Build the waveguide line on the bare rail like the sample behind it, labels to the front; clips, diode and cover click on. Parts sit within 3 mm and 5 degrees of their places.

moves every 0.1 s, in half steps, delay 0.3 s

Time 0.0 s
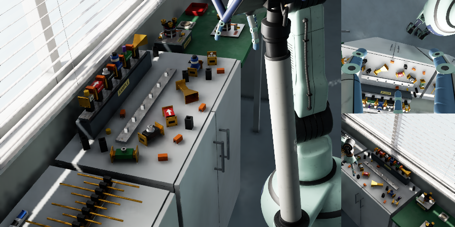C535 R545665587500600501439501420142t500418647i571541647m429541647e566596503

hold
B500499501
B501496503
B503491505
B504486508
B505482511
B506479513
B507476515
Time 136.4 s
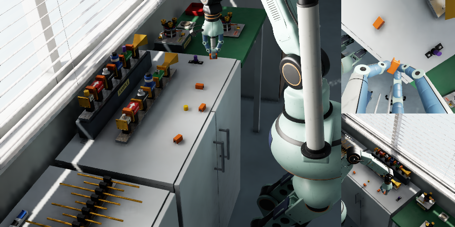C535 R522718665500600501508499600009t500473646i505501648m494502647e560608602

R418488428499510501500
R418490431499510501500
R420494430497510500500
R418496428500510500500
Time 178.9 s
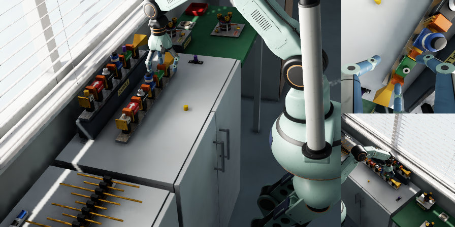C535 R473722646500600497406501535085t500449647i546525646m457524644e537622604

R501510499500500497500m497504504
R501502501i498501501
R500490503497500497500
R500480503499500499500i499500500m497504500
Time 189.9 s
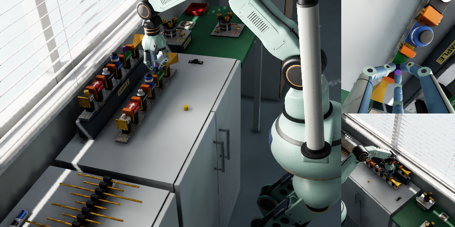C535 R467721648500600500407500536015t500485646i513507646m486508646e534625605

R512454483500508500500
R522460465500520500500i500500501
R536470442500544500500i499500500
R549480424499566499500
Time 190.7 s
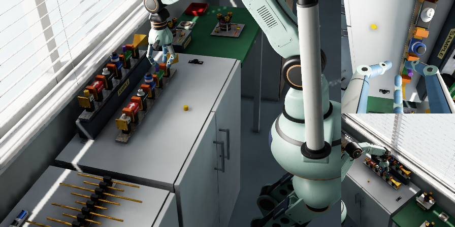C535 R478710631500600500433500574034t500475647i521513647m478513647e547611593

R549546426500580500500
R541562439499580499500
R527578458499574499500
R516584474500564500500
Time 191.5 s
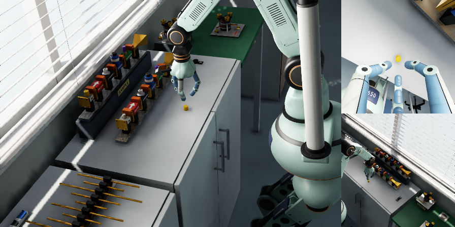C535 R494734606500600500533500594034t500475647i521513647m478513647e549608586

hold
hold
R497514503t500505500i495497500m505497500
R493528504
R494532503t500505500
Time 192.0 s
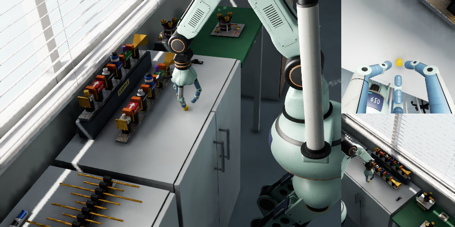C535 R494737606500600500536500593034t500475647i521513647m478513647e547609587

R499526501t500505500i495497500m505497500
R500514500t500505500i495497500m505497500
R500504500t500505500i495497500m505497500
Rt500505500i495497500m505497500
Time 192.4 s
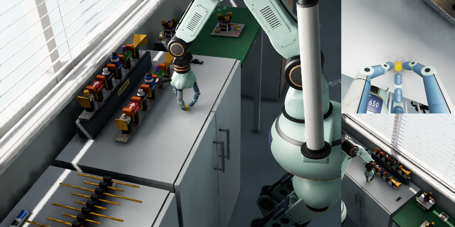C535 R493743607500600500536500593024t500480647i517510647m483510647e542612588

Rt500501500i498499499m502499499
Rt500504498i494496497m506496497
R500496500t500507496i490494494m510494494
R500476500t500509495i488493493m512493493
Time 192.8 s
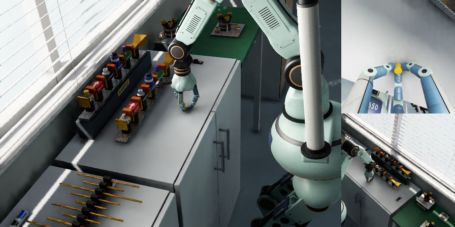C535 R493744607500600500536500593015t500485647i513508648m486508648e542612589

R497448500
R487422493i489494494
R474410484m511494494
R451416472
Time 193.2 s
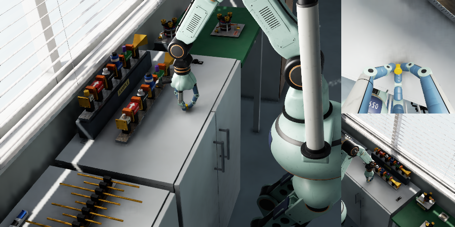C535 R493740607500600500536500593012t500486646i512507647m487507647e546610587

R433434461
R416454452
R409470448
R408484447
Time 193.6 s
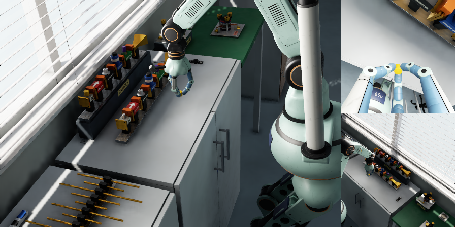C535 R485722602500600500536500593012t500486646i512507646m487507646e550606583

R408492444
R405496444
R407500445499498501500
R409506448
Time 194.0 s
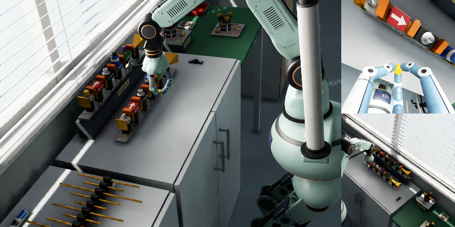C535 R465715591500600501536499593012t500486646i512507646m487507646e539613580

R418510451
R439518464
R464522479
R483514491
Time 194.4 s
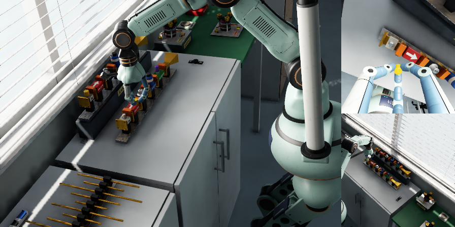C535 R445716578501600500536500593012t500486646i512507646m487507646e524625575

hold
hold
R500502503501500501500
R497504503504500502500
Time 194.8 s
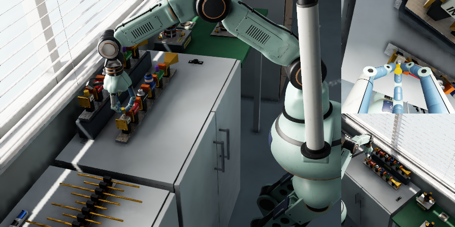C535 R438719574500600500536500593012t500486646i512507646m487507646e520630574

R497506500
R500506500
R501506501
R504506502
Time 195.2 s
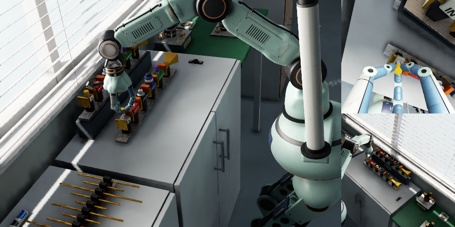C535 R438719575499600502536499593012t500486646i512507646m487507646e520630574

R504508502
R503508500
R500510500
R500510500
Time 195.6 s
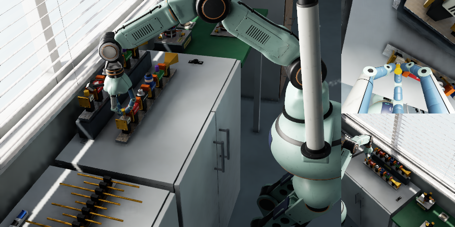C535 R438721575499600502536499593012t500486646i512507646m487507646e520630574

R500512500
R500512500
hold
hold
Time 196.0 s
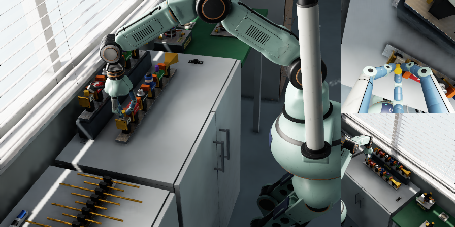C535 R438723575499600502536499593012t500486646i512507646m487507646e520630574

R500502500
Rt500514493i482489488m519490488
R500506500t500522487i473483478m528485479
R500512500t500524485i470482475m530483476
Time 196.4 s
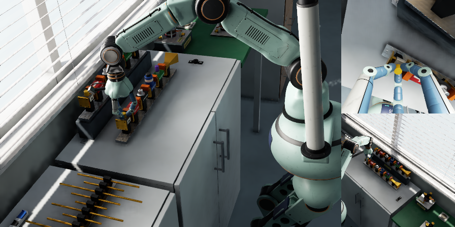C535 R438724575499600502536499593012t500486646i512507646m488507646e519630574

R500518500m530483476
R500522500
R500526500i471483477
R500528500
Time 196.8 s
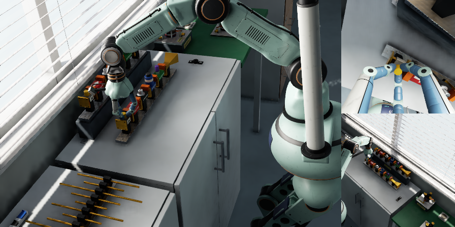C535 R438725575499600502536499593010t500487645i511506645m488507645e519631574

R500528500
R500526500
R500516500
R500504500
R500498500
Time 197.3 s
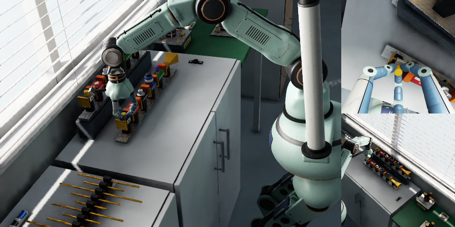C535 R438726575498600502536499593010t500487645i511507645m489507645e519631574

R500492500
R500490500
hold
hold
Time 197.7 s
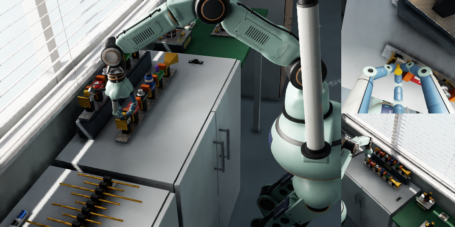C535 R438725575499600502536499593010t500487645i512507646m489507645e519631574

hold
R500504500t500512494i483490490m516490490
R500510500t500499500i499500500m501500500
Rt500498500i502501500m498501500
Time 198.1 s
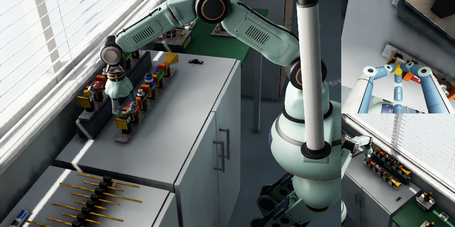C535 R438724575499600502536499593010t500487645i512507646m489507645e519630574

Rt500496500i504502500m497502500
Rt500490500i510506500m491505500
R500498500t500475500i522513500m479512500
R500480500t500474500i518510500m482511500
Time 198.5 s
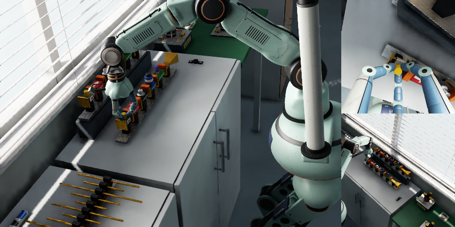C535 R438725575499600502536499593016t500484646i514508646m486508646e519631574

R499458499t500474501i512507500m486509500
R502434496t500488501m495503500
R509416497t500501501
R521408494t500506501
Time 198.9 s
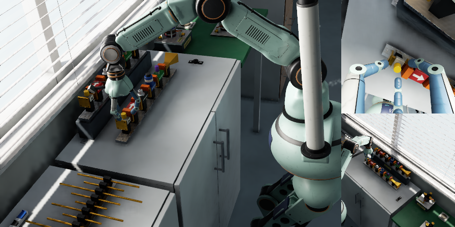C535 R438720575499600502536499593060t500459645i532518646m468519646e520629574

R534414487499500499500
R552430479t500503500
R570446472499500499500
R583464468
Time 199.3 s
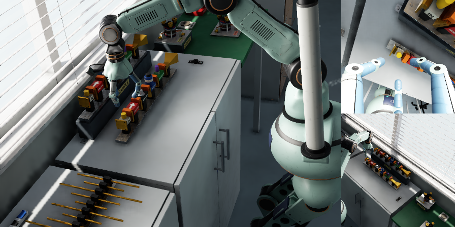C535 R443701573499600501536499593061t500461646i533519646m467519646e528621573

R587480467499500499500
R586492466
R582498467499500499500
R566502474
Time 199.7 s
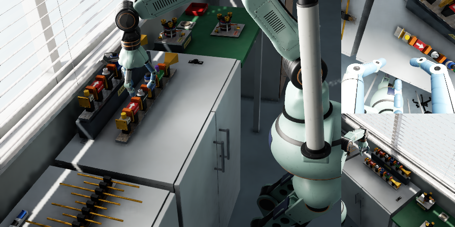C535 R460693566499600501536500593061t500462646i533519646m467519646e544609572

R547504483
R523504492
hold
hold
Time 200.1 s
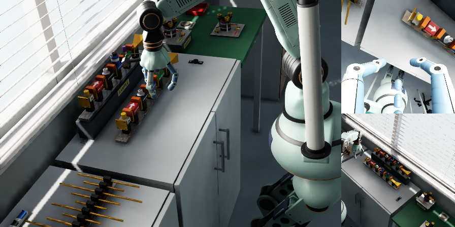C535 R475693561499600500536500593061t500462646i533519646m467519646e556603572

hold
hold
hold
hold
